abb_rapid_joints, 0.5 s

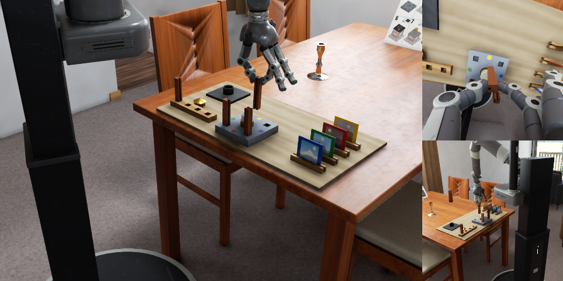R joints -42 49 -33 114 38 34 23, 534 99 196, 3 -5 -100, 56 -83 5, 12, tips 0 -18 175, 30 103 173, 0 17 178, -30 99 175. Torso joints 938. Base. Camera -96 -1181 765, 30 82 -49, 94 -35 -1
MoveAbsJ [-41.6,49.0,-33.1,114.4,38.4,34.3,22.6], vmax, fine, tool0;
g_MoveTo 12.0;
Set_thumb [0.0,-18.5,175.3];
Set_index [30.3,103.1,173.3];
Set_middle [0.0,16.8,177.6];
Set_ring [-30.3,98.6,174.8];
Set_torso [937.6];
Set_base [0.0,0.0,0.0];

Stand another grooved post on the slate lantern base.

MoveAbsJ [-37.0,56.1,-32.5,109.5,43.7,34.1,26.8], vmax, fine, tool0;
g_MoveTo 0.5;
Set_thumb [0.0,-6.0,170.7];
Set_index [30.3,107.9,170.1];
Set_middle [0.0,-2.9,169.7];
Set_ring [-30.3,96.4,175.5];
Set_base [-0.1,0.0,0.0];
